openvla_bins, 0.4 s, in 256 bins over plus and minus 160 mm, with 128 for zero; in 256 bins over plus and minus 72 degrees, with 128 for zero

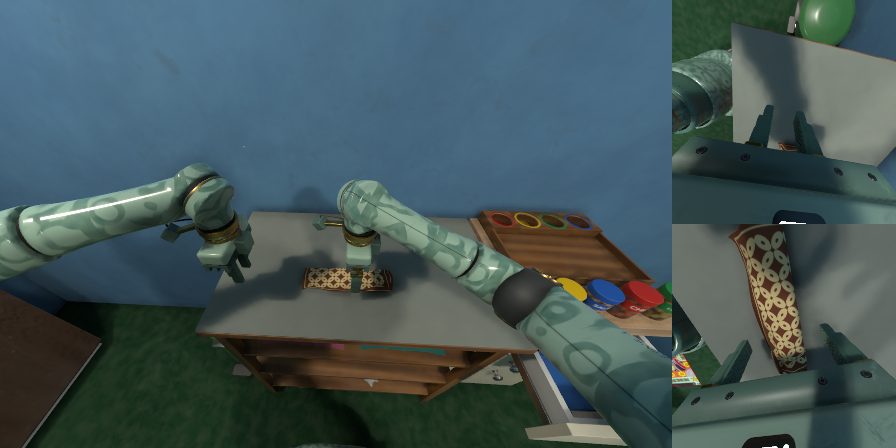R 48 108 543, 0 70 71, 7 -71 70, 96. L -209 103 498, 1 73 69, 8 -68 73, 30. Base. Camera 653, 0 -72 -70

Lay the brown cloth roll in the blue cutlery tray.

128 149 147 128 128 128 213 128 128 128 129 128 128 69 128 128 128
